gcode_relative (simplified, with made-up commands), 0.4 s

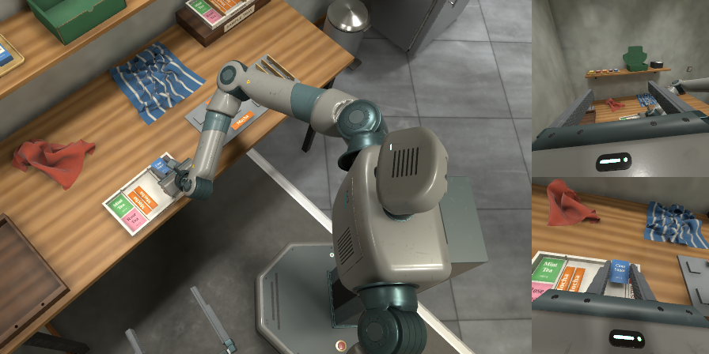R 631 -360 62, 54 -58 -62, -73 -68 0, 44. L 526 198 588, 51 -86 -7, -85 -52 12, 128. Base. Camera 409 315 1496, -9 -40 -91, -100 4 8

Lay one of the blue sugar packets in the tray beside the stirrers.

T1 G91 G1 X0.1 Y0.1 Z-1.8 A0.0 B0.0 C0.0 S41.6
T2 G91 G1 X-0.3 Y-0.3 Z0.1
